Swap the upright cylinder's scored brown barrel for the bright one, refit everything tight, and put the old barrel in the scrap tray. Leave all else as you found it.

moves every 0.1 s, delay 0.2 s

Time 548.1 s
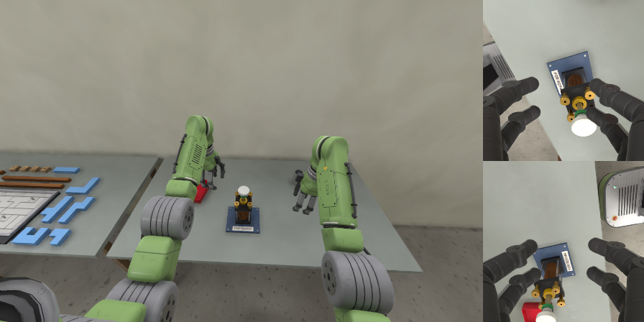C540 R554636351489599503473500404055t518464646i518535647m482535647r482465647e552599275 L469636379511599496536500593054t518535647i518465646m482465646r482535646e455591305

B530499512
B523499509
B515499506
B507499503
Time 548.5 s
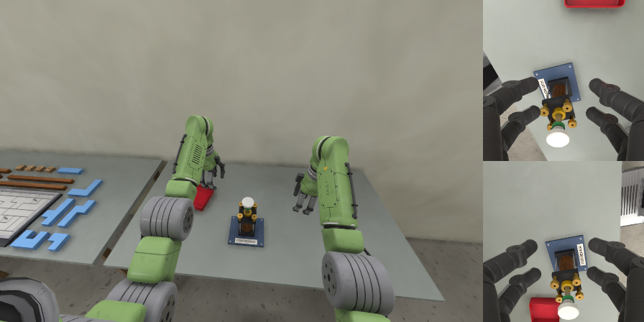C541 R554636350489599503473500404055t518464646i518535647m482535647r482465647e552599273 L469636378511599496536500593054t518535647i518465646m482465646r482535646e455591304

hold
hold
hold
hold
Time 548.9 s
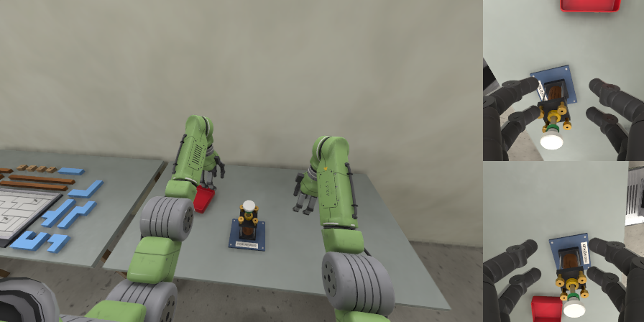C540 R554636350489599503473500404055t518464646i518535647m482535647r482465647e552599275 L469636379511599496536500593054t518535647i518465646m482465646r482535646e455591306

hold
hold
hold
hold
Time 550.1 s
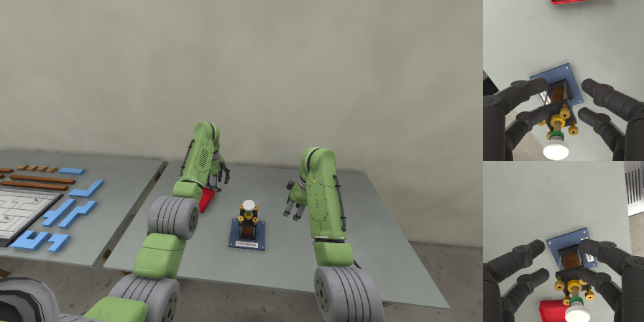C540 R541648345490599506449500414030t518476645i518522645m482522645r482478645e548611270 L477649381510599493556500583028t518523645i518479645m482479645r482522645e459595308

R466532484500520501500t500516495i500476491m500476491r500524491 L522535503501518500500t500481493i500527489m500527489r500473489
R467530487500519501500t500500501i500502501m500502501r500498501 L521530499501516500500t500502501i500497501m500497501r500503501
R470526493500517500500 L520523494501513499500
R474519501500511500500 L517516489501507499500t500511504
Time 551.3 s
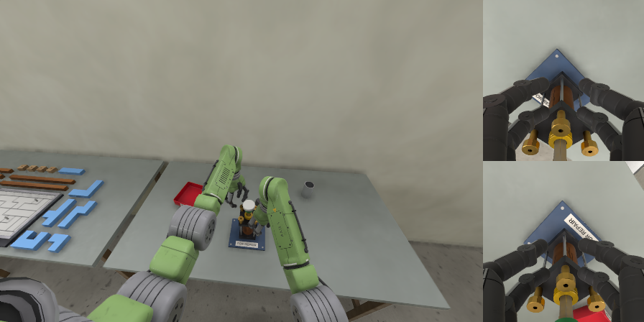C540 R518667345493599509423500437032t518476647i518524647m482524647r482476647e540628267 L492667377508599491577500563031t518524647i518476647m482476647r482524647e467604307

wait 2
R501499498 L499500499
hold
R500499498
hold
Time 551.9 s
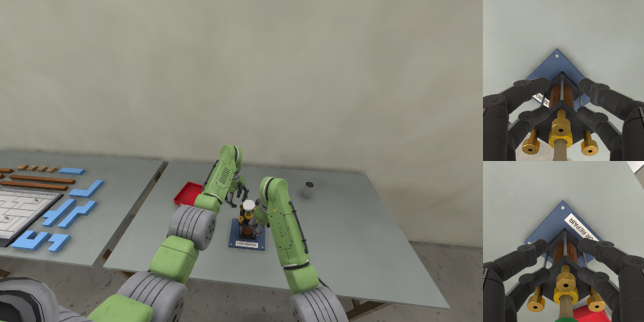C540 R519667344493599509423500437032t518476647i518524647m482524647r482476647e540628266 L492667377508599491577500563031t518524647i518476647m482476647r482524647e467604308

hold
hold
R496499497500510500500 L505499496500511500500
R492500497500521500500 L510499494500521500500
R490500500500527500500 L512499492500527500500
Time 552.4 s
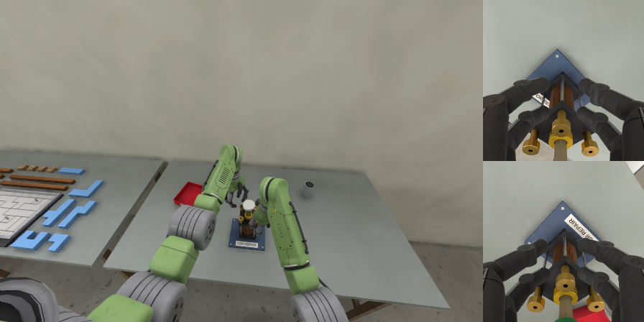C540 R517667344494599510417500445032t518476647i518524647m482524647r482476647e540629266 L494667376507599490584500555031t518524647i518476647m482476647r482524647e467604308

R489499504500529500500t500504500i500497500m500497500r500503500e496501504 L512499491500529500500t500497500i500503500m500503500r500497500e509498500
R490499506500528500500t500510500i500491500m500491500r500509500 L510499492501528500500t500491500i500509500m500509500r500491500
R493499505500524500500t500507500i500493500m500493500r500507500 L507499493500524500500t500493500i500506500m500506500r500493500
R496499502500515500500t500510496i500486495m500486495r500514495 L503499496500514500500t500491496i500514495m500514495r500486495
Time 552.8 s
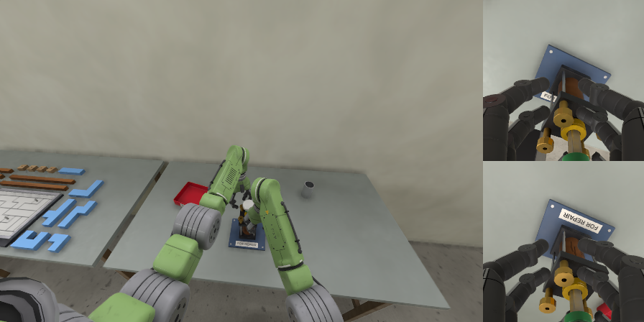C540 R514667346498599511402500479025t518480647i518521647m482521647r482479647e537629268 L498667373503599489598500521024t518520647i518480647m482480647r482521647e471603307

R499499500500504500500t500519491i500472486m500471486r500529486 L501499497500504500500t500482491i500527486m500528486r500472486
R502499499500489501500t500528483i500462475m500458473r500543473 L498499497500489500500t500473484i500538475m500542473r500458473
R504498500501477501500t500522485i500469478m500456470r500545470 L496499497500477500500t500478487i500530479m500544471r500456471
R505498500501471500500t500515491i500479487m500463478r500538478 L495498496500471499500t500486491i500520487m500537478r500463478
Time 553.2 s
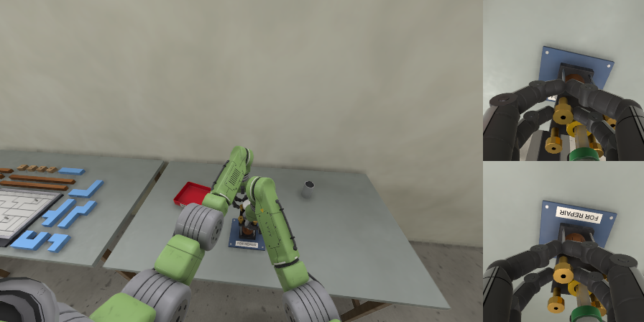C540 R513667346498599511401500485000t518494642i518503640m482516646r482483646e536629269 L498667372501599488599500514000t518507642i518497640m482483646r482517646e471602306

R505498501501469500500t500508495i500488493m500471485r500530485 L495498496500470499500t500492496i500511494m500529486r500471486
R505498502500470500500t500502498i500496498m500480491r500521491 L495498495500470500500t500499499i500502499m500520492r500480492
R504498502500470500500t500495501i500506503m500489496r500511496 L496498495500469500500t500506501i500493503m500511496r500490496
R504498502501470500500t500490503i500513505m500496499r500503499 L496499495500470500500t500511503i500486505m500503499r500497499
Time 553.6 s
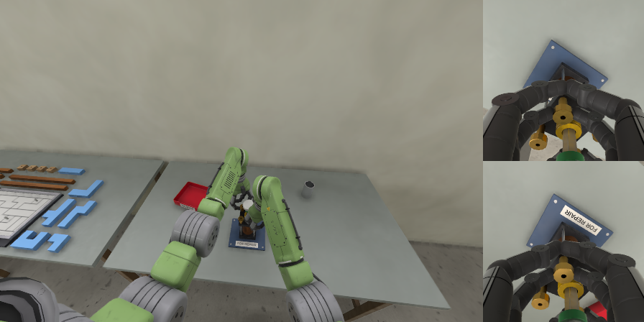C540 R515667347493599509419500441000t518492642i518504641m482517646r482483646e538627269 L496667372507599491581500559000t518509642i518496640m482483646r482517646e469607304

R504499503501470500500m500496499 L497499494499470500500t500509503
R503499503500471500500t500493502i500510503m500498499r500502499 L497499494499470500500t500506502i500490503m500502499r500499499
R503499503500473500500t500493502i500509502m500502500r500498500 L498499495500473500500t500506502i500492502m500497500r500502500
R502499501500483500500t500493501i500509501m500505500r500495500 L498499497500484500500t500507501i500492501m500495500r500505500
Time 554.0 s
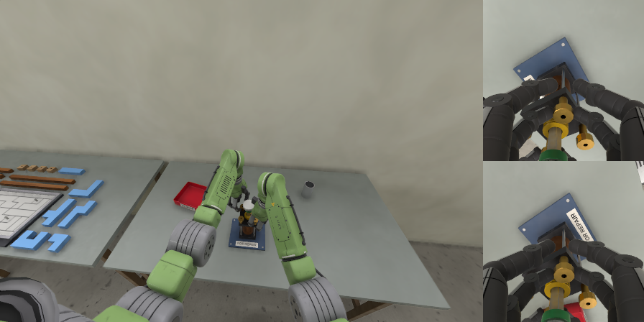C540 R517667349490599506448500415017t518482645i518516645m482519647r482482646e539625272 L495667370510599494552500586019t518518645i518483645m482482646r482519646e466612300

R503499498500496500500i500507501m500505500r500494500 L498499499500496500500t500505501i500494501m500495500
R506499495501505500500r500496500 L495499502500505500500
R508499492501511500500i500501500 L492499506500511500500
R508500488500518500500 L492499509500518500500
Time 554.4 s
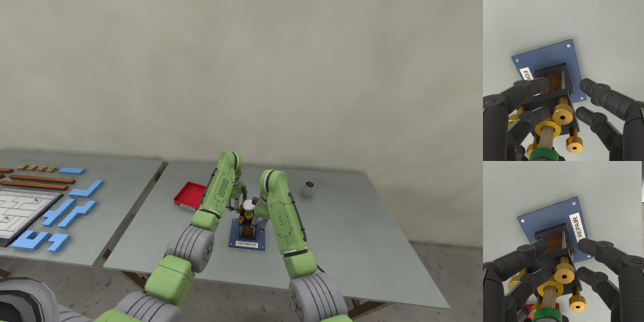C540 R518667348489599505457500410033t518476646i518525647m482524647r482476646e540624272 L493667371511599495544500590033t518525647i518476647m482476646r482524646e465614299

R506500486499524500500t500502500i500497500m500497500r500502500 L494499511500524500500t500497500i500503500m500502500r500497500
R500500489500527500500t500504500i500495500m500495500r500505500 L499499509501526500500t500495500i500505500m500504500r500495500
R494500493500525500500m500495500 L505499506501525500500t500495500i500505500m500504500
R494500496500515500500t500504500i500495500m500495500r500505500 L505499502500516500500t500495500i500505500m500504500r500495500
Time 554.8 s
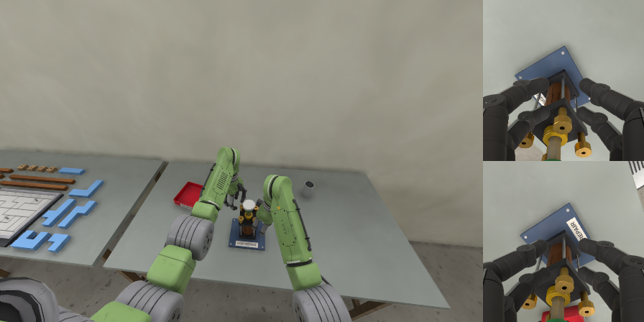C540 R520667344491599508431500427028t518478646i518522647m482522647r482478646e541627266 L491667375509599492569500573028t518522647i518478647m482478646r482521646e466608305

R498499498t500504500i500496500m500496500r500504500 L502499499t500496500i500504500m500504500
Rt500500501i500499500m500498500r500501500 Lt500492497i500511496m500511496r500489496
Rt500507498i500488496m500487496r500512496 Lt500499500i500501500m500501500r500499500
Rt500502500i500499500m500499500r500501500 Lm500499501
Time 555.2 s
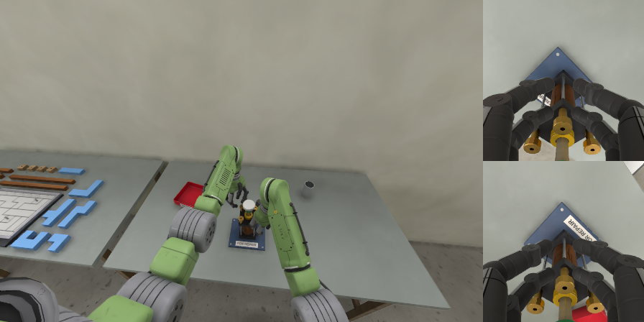C540 R519667343492599510422500437020t518482646i518518647m482517647r482483646e540628265 L493667376508599490578500562014t518515646i518485646m482484645r482515646e467606307

R500499499500501500500t500505498i500493498m500493498r500507498 Lm500497502
R498499499t500498501i500504502m500505502r500495502 L501499499
R490499499 L510499497501500500500
R480499500500499500500 L520499495
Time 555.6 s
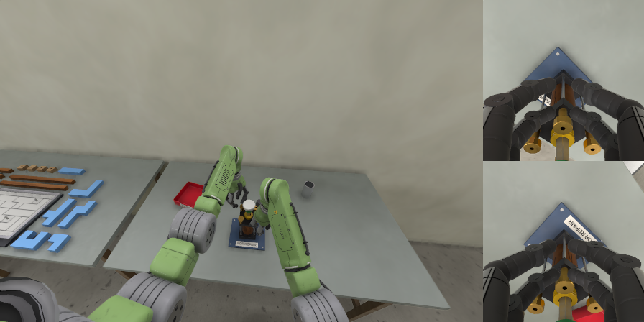C540 R518667343492599509422500438012t518485646i518513646m482513646r482487646e540628266 L493667376508599491578500563017t518516647i518484646m482483646r482516646e467606307

R474499504 L526499492500499500500
R473500508i500501500 L527499487m500507499
R487501513m500501500r500513498 L514500483m500519496
R505502515r500517497 L495500482m500524495
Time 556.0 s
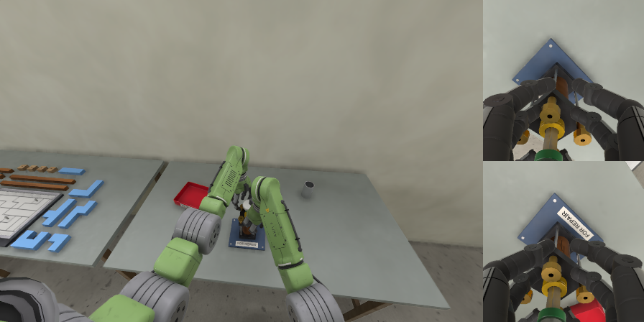C540 R509666347493599510422501438016t518483646i518516647m482516647r482470649e536627270 L503667372507599491578500563017t518516647i518484646m482470649r482516646e471607306

R520500511r500513497 L480500486m500517495
R527499504r500506499 L473500493m500508498
R529499495500500500500r500501500 L470499501500500500500m500498501
R528500489 L471499508m500494502
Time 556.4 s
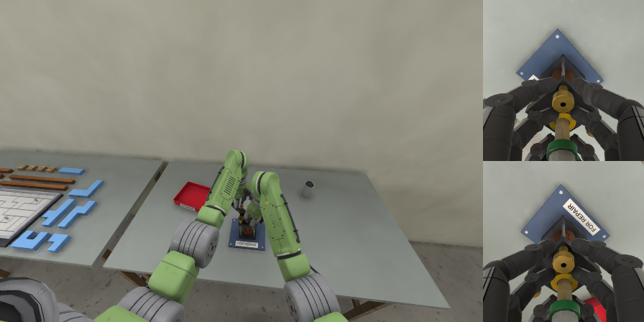C540 R515667351492599509422499437016t519484646i518516647m482522648r482485646e538626273 L496667368508599491578499563016t518516647i518484646m482490644r482521648e467611299

R514500484m500483496 L484501515m500494502r500482496
R495500483m500479495 L504502518r500474495
R480500488 L519501512r500478494
R472500495m500498500 L526499503r500492498
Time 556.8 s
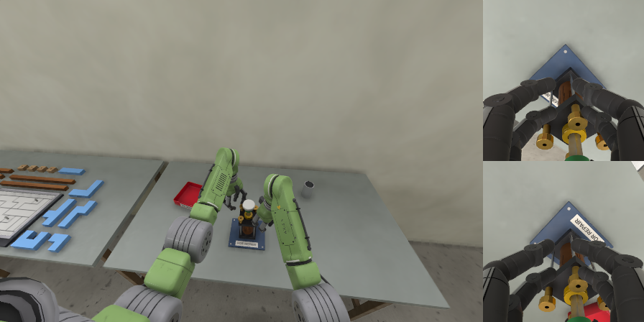C540 R519667344492599509422500437017t518483646i518516647m482515646r482484647e540628267 L492667375508599491578500563017t518516647i518484647m482484646r482516646e466608305

R471499502m500502501 L528498494r500502501
R472499506 L528498487r500505502
R487501512r500518496 L515500481m500517497r500505502
R506502515r500521495 L496500481m500523495r500503501
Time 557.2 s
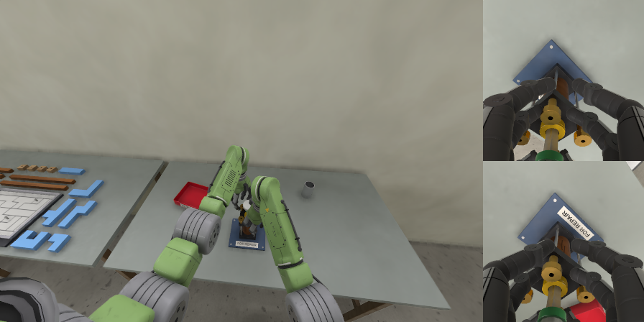C540 R510666346493599510422501438017t518483646i518516647m482515646r482467650e536628270 L502667373507599490578500562017t518516647i518484647m482466650r482514646e471607305

R521500511r500513496 L481500487m500518495
R528498505r500505499 L473500494m500504499
R529499496r500498501 L470499502m500497501
R528500490 L471500508m500495502
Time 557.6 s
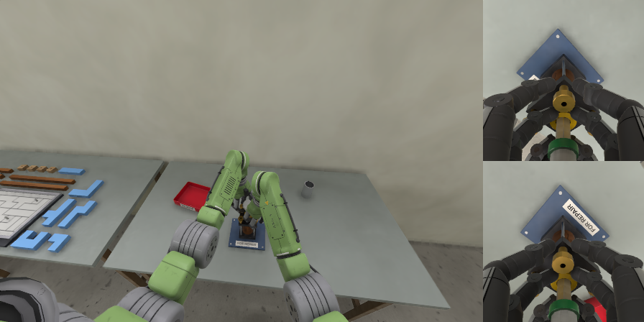C540 R517666350492599509422499437016t518484646i518516647m482527649r482487645e538627273 L495666368509599491578499563017t518516647i518484646m482488645r482527649e467611300

R515501484m500485498r500497501 L485501515r500482496
R496501482m500480497r500498501e500502485 L505502517r500474494
R480500488m500484496e494498492 L520500512r500479494
R472500495m500496498 L527498503r500494499
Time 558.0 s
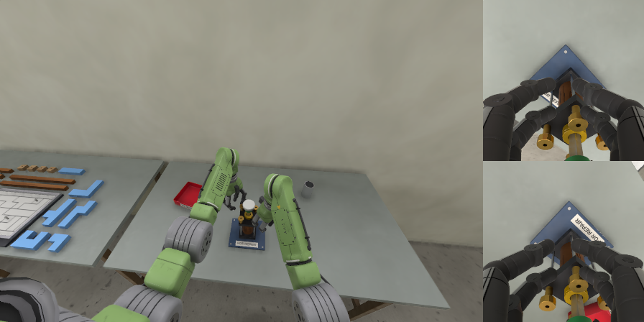C540 R521667345492599509422500437017t518483646i518516647m482519648r482484646e541628267 L491667374508599491578500563017t518516647i518484647m482484647r482518647e466608305

R471499502m500501500 L529499494r500503501
R472499506 L528499487r500506502
R486501512m500502501r500518496 L514500482m500518496
R506502515r500521495 L495500481m500524495
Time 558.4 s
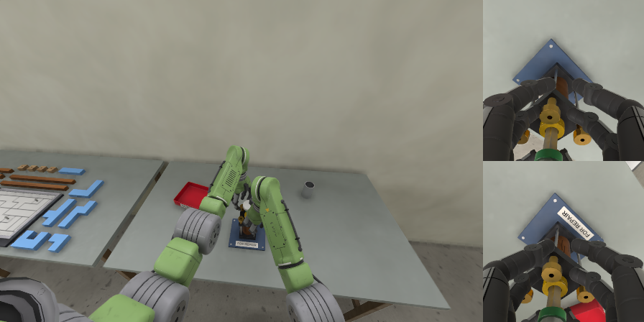C540 R510666346493599510422501438017t518483646i518516647m482515646r482466650e536627270 L502667373507599490578500562017t518516647i518484647m482465650r482514646e471607306

R521500512r500513496 L480500486m500518495
R528498505r500504499 L473500493m500505499
R529499496r500499501 L471499502m500497501
R527500489r500497501 L472500509m500494502
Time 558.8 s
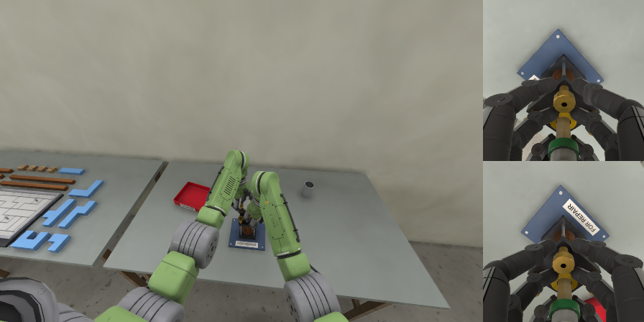C540 R515666351492599509422499437016t519484646i518516647m482521648r482487645e538626273 L496666368508599491578499563017t518516647i518484646m482489645r482521648e467611299

R512501483m500486498r500497501 L487501516r500482497
R494501481m500481497 L506502518r500475495
R490500486m500487496 L510500513r500479495
Rm500495498 Lr500493498
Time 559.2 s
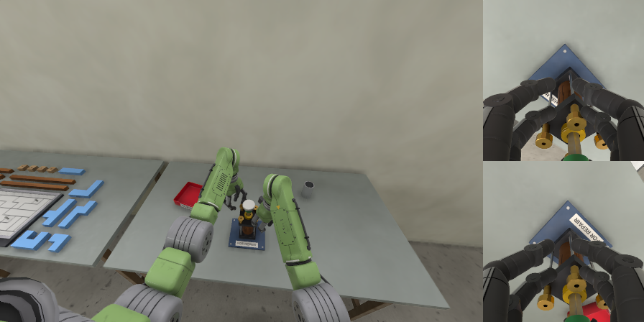C540 R519667344492599509422500437017t518483646i518516647m482518647r482484646e540628267 L492667375508599491578500563017t518516647i518484647m482484646r482515646e466608305

Rm500500499 Lr500502501
Rm500502501 L500499498r500505502
Lr500505501
hold
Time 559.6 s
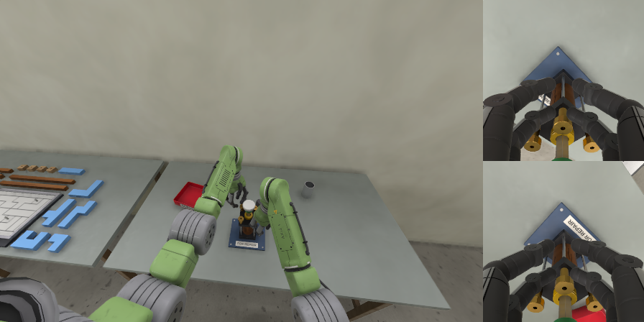C540 R519666343493599509422500437017t518483646i518516647m482516646r482484646e540628266 L493666375508599491578500563017t518516647i518484647m482484646r482514646e467607306

R498500499 L501500499
R490500500 L510499498
R480499502 L519499496
R475498505 L525499493
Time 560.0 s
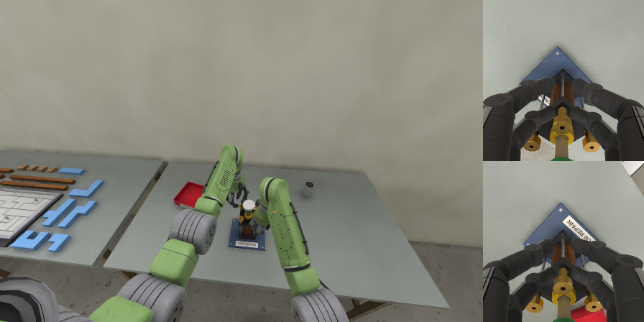C540 R517667343493599509422500437017t518483646i518516647m482517647r482483646e539628266 L495667375508599491578500563017t518516647i518484647m482484647r482516646e468607306

R473499508 L527499487m500507498
R489500514r500517498 L512500481m500519496
R508501517t500496500i500505500m500504500r500517496 L493500479t500505500i500495500m500519496r500505500
R512499511t500493500i500507500m500506500r500508496 L489499486t500507500i500493500m500510496r500506500
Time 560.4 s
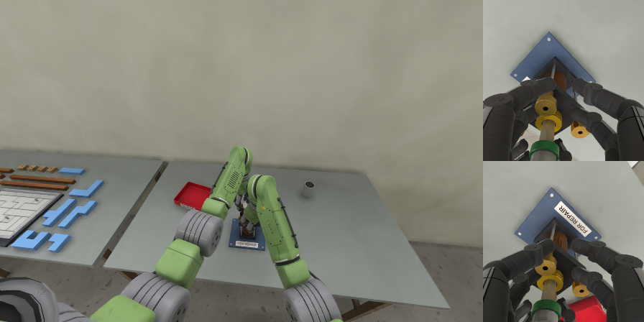C540 R510666349493599508422500438015t519485646i518516647m482517647r482479648e536626272 L501666370507599491578500562016t518517647i518484646m482479647r482517646e471608304

R506498503501501500500t500490501r500498499 L494499495500501500500i500491500m500498499
R503499496501510500500t500496501r500494501 L497498502500510500500i500496500m500494501
R503499493500519500500 L497499504500519500500m500494502
R503499491500525500500t500501500 L497499506500525500500e504483512
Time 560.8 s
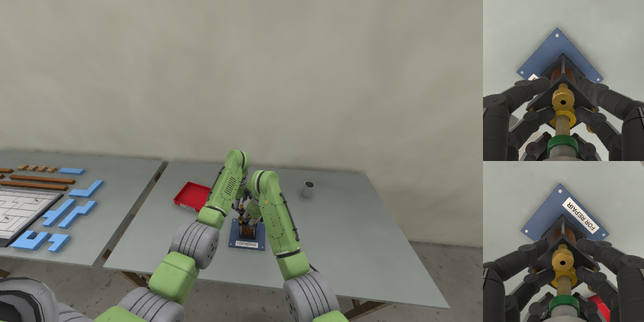C540 R513666350494599510416500446031t519476647i518523647m482522647r482479646e537626273 L499666368507599491584499555031t518523647i518477646m482480646r482522646e469610301

R501500490500528500500t500504500i500497500m500496500r500503500 L498499508500528501500t500497500i500502500m500502500r500498500
R499500491500527500500t500506500i500495500m500494500r500505500 L500498507500527501500t500495500i500504500m500505500r500496500
R498500493500524500500t500506500i500495500r500505500 L502499504500524500500t500495500i500504500r500496500
R498499495500515500500t500506500i500495500m500495500r500502500 L502499502500515500500t500495500i500504500m500505500r500496500
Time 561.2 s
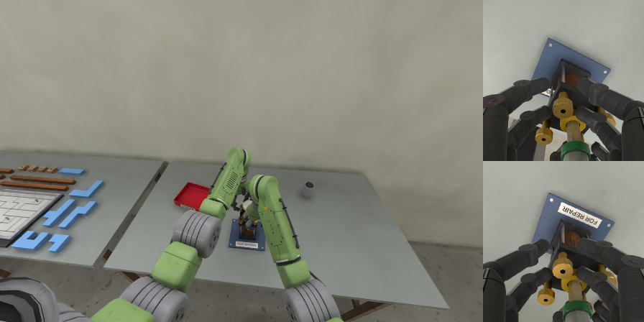C540 R513667347497599512402500478025t519480647i518521647m482520647r482480647e537629270 L498667371502599488597500523026t518521647i518478646m482480646r482521646e471604305

R500499497500503500500t500502499i500498499m500497499r500503499 L500499500501503500500t500496500i500504500m500499500r500495500
R504500499500480500500t500504498i500494498m500492497r500508497 L496499498501480500500t500497500i500504500m500500499r500501500
R507500500500458500500t500506497i500490496m500487495r500513495 L493499496501458500500i500501500m500504499r500497499
R508499502500447500500t500507497i500490496m500486494r500514495 L491499495500448500500t500496498i500505498m500510497r500492497
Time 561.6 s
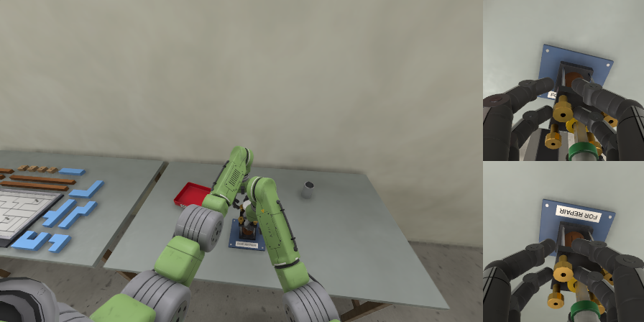C540 R513667346497599512402500480014t519485646i518516646m482518647r482481647e537629269 L498667372502599489598500521016t518515647i518483646m482480647r482519647e471604306

R508499503500445500500r500514495 L492499493500446499500t500493497i500510496m500515495r500487495
R507499505500445500500t500502499 L494499492500446499500t500493497i500510496m500515495r500486495
R506499506500449500500i500499500m500487495 L495499492500450500500t500496498m500514495
R504499503500468500500t500497501i500503501m500491497r500509497 L497499494500469500500t500502501i500499501m500509497r500491497
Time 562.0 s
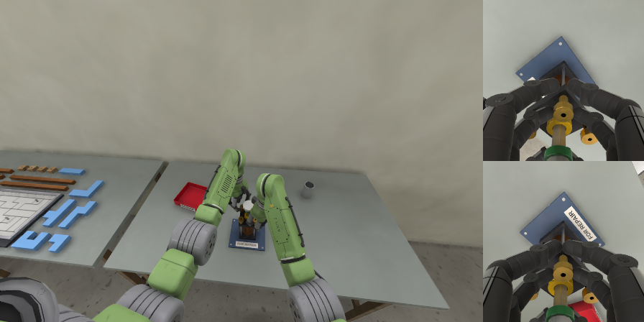C540 R516667348490599506445499417000t519492643i518507642m482517646r482482646e539626271 L495667370510599494554499584001t518509644i518492643m482483646r482518646e466613300

R502499500501492500500t500490502i500511503m500500499r500501499 L499499498500493500500t500510502i500490503m500501499r500499499
R500499496501519500500t500487503i500515504m500505500r500496500 L502499502500520500500t500514503i500485504m500495500r500504500
R498499493500540499500t500489502i500513503m500506500r500495500 L503499505500541501500t500511502i500487503m500494500r500504500
R495499492500550500500m500505500 L505499506500551501500t500506501m500495500r500504500
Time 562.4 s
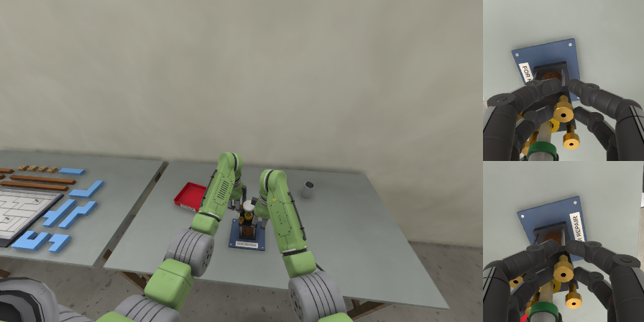C540 R517667349490599506450500413021t519481646i518518646m482520646r482479646e539625273 L495667370511599495549499587021t518519646i518482646m482480646r482521646e466615298

R494500493500553500500t500502500i500498500m500498500r500502500 L507499505500553500500t500497500i500503500m500503500r500498500
R492499494500553500500t500504500i500496500m500496500r500504500 L508499503500553500500i500505500r500496500
R492499496500549500500r500504500 L508499501500549500500t500495500i500505500
R495499497500532500500t500504500i500496500m500496500r500504500 L505499500500532500500t500496500i500504500m500505500r500496500
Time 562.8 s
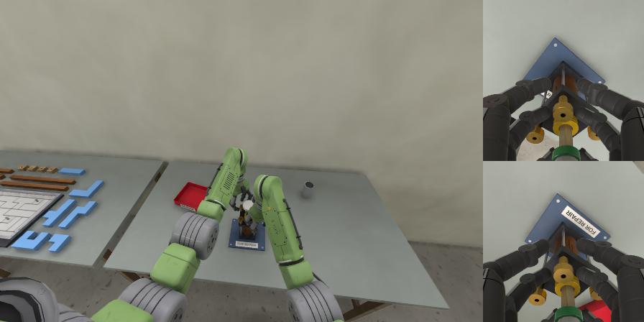C540 R514667346496599511407500464023t519480646i518519646m482521646r482479646e537629269 L497667372504599489593500536022t518519646i518481647m482480646r482521646e470606305

R498499498500509500500t500504500i500496500m500495500r500499500 L501499499501509500500m500499500r500495500
R503499500500481500500t500499500i500500501m500499500r500501500 L496499497501481500500t500500499i500502499m500502499r500498499
R507500501500458500500t500501499i500496499m500495498r500507498 L493499496501458500500t500497499i500506498m500507498r500493498
R508500503500448500500t500505498i500492496m500490496r500512496 L492499495500448500500t500494498i500510496m500513496r500488496
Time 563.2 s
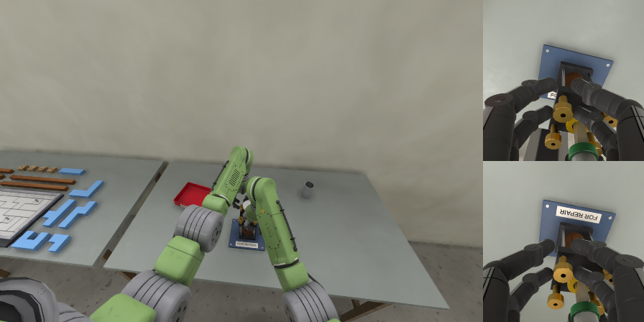C540 R514667346497599511404500471017t519483646i518516647m482519647r482480647e536630269 L498667372503599489596500529014t518515646i518485646m482481647r482519647e471604306

R507499504500446500500t500507497i500489495m500487495r500514495 L492499493500446499500t500493498i500511496m500514495r500487495
R506499505500446500500 L493499492500446499500t500495498i500507497r500487495
R505499506500450500500t500502499i500496499 L495499492500450500500t500498499
R503499503500469500500t500498501i500503501m500492497r500508497 L497499494500469500500t500502500i500497501m500508497r500491497
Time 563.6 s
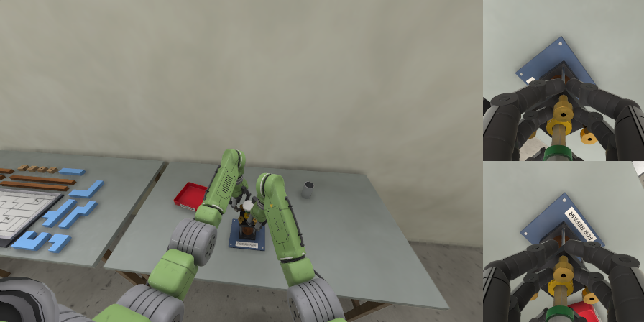C540 R516667348490599506446500416001t519489643i518506642m482517646r482482646e539626272 L495667370510599494554499584000t518509644i518495643m482482646r482518647e466614300

R501499500501493500500t500492502i500512503m500500499r500501499 L499499498500493500500t500509502i500488503m500501499r500499499
R498499496501521500500t500488503i500516504m500505500r500496500e500503494 L501499502499521500500t500513503i500483504m500495501r500504500e501498504
R496499492500541500500i500513503m500505500r500495500 L503499505499541501500t500511502i500486503m500495500r500505500
R495499492500550500500i500508502m500504501r500495501 L506499506499551501500m500495500r500504500
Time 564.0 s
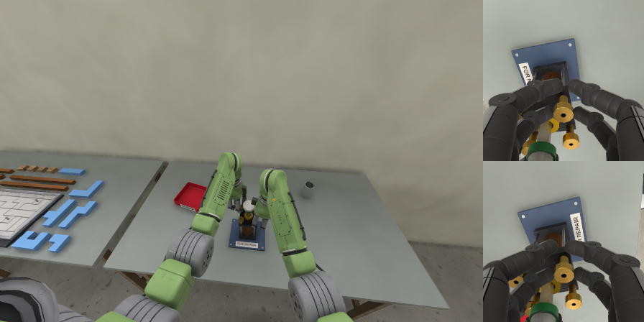C540 R517667349489599505458500409017t519482645i518515645m482520646r482481646e539624273 L495667370511599496542499591016t518517646i518485645m482481646r482520647e466616299

R494499493500553500500t500502501i500499501m500498501r500502501 L507499505500553500500t500497500i500502500m500503500r500497500
R492500494500553500500t500504500i500496500m500496500 L508500503500553500500r500495500
R492500496500549500500t500505500i500495500m500495500r500505500 L508499501501549500500t500495500i500504500
R495499497500532500500t500505500i500495500m500495500r500506500 L505498500501532500500t500495500i500504500m500505500r500495500
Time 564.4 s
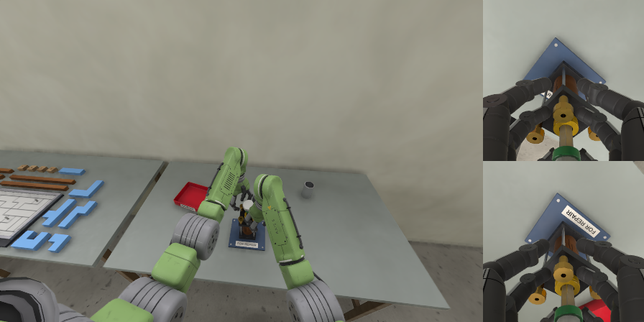C540 R514666346497599511404500472022t519481647i518519646m482520647r482480647e537629269 L498667372503599488596500528021t518519646i518482646m482480647r482519647e470607305

R498499498500510500500t500501500i500499500m500499500r500502499 L501499499500509500500t500499500i500502500m500503499r500497499
R503499500500481500500t500502499i500496499m500494498r500507498e500501502 L496499498500481500500t500497498i500506498m500508497r500492497e496496499
R507499501500458500500t500505497i500491496m500489495r500512495e502502503 L493499496501458499500t500494497i500510496m500513495r500488495e490505493
R508499503500448500500t500507497i500489496m500487495r500514495 L492499494501448499500i500510496m500513495r500487495e488516489
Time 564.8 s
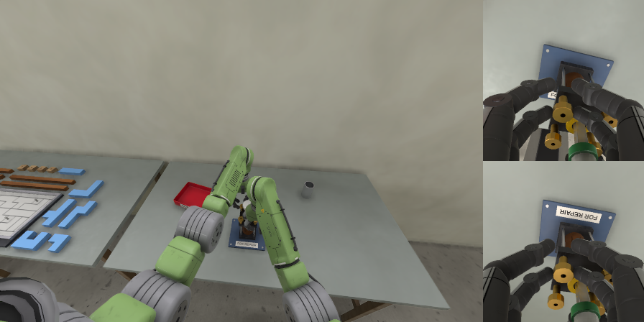C540 R513667346498599511402500479016t519484646i518516646m482518647r482481647e536630269 L498667372502599488598501521015t518516646i518485646m482481647r482518647e471604306

R507499504500446500500e503496505 L492499493500446499500i500506497m500513495e489522488
R506499505500446500500r500513495 L494499492500446500500i500502499
R505499506500450500500i500499499 L495498491500450500500
R503499503500469500500t500497501i500504501m500492497r500509497 L497498494499469500500t500503501i500496502m500508497r500492497
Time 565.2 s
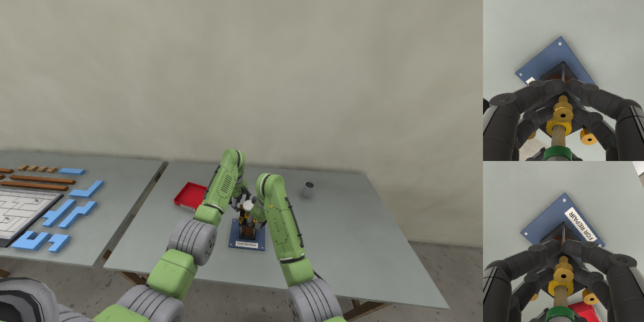C540 R517666349490599505454500411000t519490643i518506643m482518646r482482646e539628272 L495666370510599496546499589000t518510644i518494642m482482646r482518646e466612300

R500498500501493500500t500491502i500512503m500499499r500501499 L499499498499493500500t500509502i500489503m500501499r500499499
R498499495501520500500t500488503i500516504m500505500r500495500 L501499502500521500500t500512503i500484504m500495500r500504500
R496499492500541500500t500490502i500513503m500505500r500495500 L503499505500541500500m500495500r500505500
R495499492500551500500r500495500 L505499505500551500500t500505501m500495501r500505501
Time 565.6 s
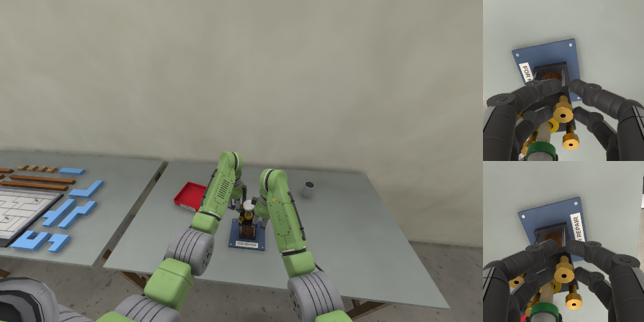C540 R517666349489599505458500409017t519482646i518515645m482520646r482481646e539627273 L495666370511599496542500591017t518518646i518485645m482481646r482520646e466614298

R494500493500553500500t500503500i500498500m500498500r500502500 L507499505500553500500t500497500i500502500m500502500r500498500
R492500495500553500500i500496500m500496500r500504500 L508499503500553500500t500495500i500504500m500504500r500495500
R492499496500549500500t500505500i500496500m500496500 L508499502501549500500t500495500m500505500
R495499497500532500500t500504500i500496500m500496500r500504500 L505499500501532500500t500495500i500504500m500504500r500495500
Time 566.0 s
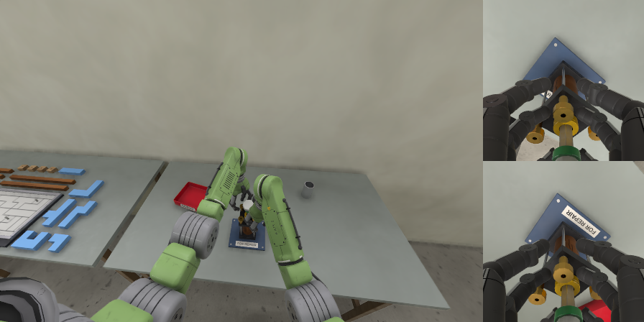C540 R514666347496599511407500464023t519481646i518519646m482521646r482479646e537631270 L497666372504599489593500536022t518519647i518481646m482479646r482520647e470605305

R498499498500509500500t500504500i500496500m500496500r500499500 L501499498500509500500t500499500i500501500m500501500r500498500
R503499499500481500500t499500500i500499500m500499500r500501500 L496499497500481500500t500498499i500504499m500505498r500495498
R507499501500458500500t500502499i500496498m500495498r500507498 L492499496501458500500t500495497i500508497m500510496r500490496
R508499503500448500500t500505497i500491496m500490496r500512496 L492499494500448500500t500493497i500511496m500513495r500487495
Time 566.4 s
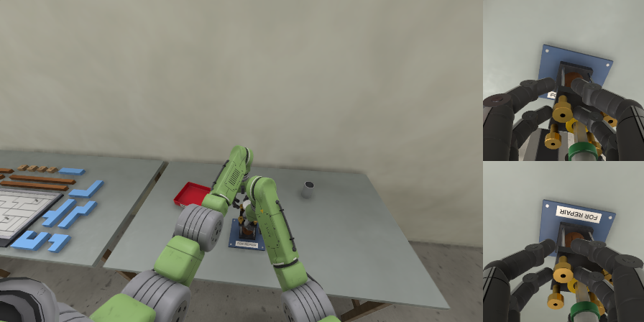C540 R513666346498599512402500479015t518485646i518515646m482518647r482480647e536632270 L498666372503599488598500521016t518516646i518484646m482481647r482518647e471603306

R508499504500446500500t500507497i500489496m500487495r500514495 L492499493500446500500r500487495
R506499505500446500500 L494499492500446500500i500504498
R505499506500450500500i500497499 L495498491500450499500
R503496504500469500500 L497496494500469499500
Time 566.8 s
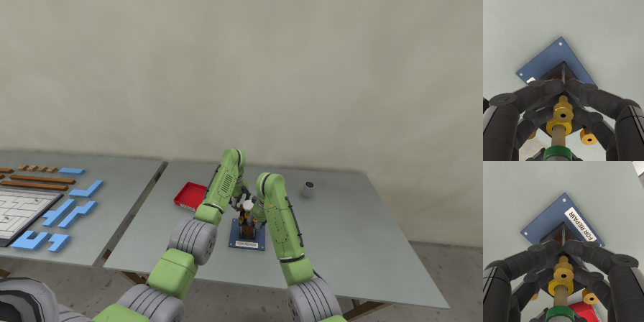C540 R516666348490599506446500416000t518491643i518506642m482517646r482482646e539628272 L495666370510599494554500584000t518509643i518494642m482482646r482518646e466613300

R501494500501489500500 L499494497500489500500
R500495498501498500500
L500495499500500500500
hold
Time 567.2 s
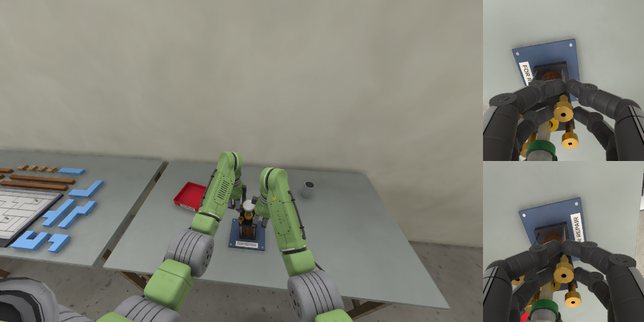C540 R517665349489599503471500404000t518491643i518506642m482518646r482482646e539625274 L494666369511599497529499596000t518509643i518494642m482482646r482518646e465616297

hold
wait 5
L500498498t500501500i500499501m500511496r500489496
L500501498500501499500t500506502i500493503m500505498r500495498
Lt500512503i500486504m500498500r500503500
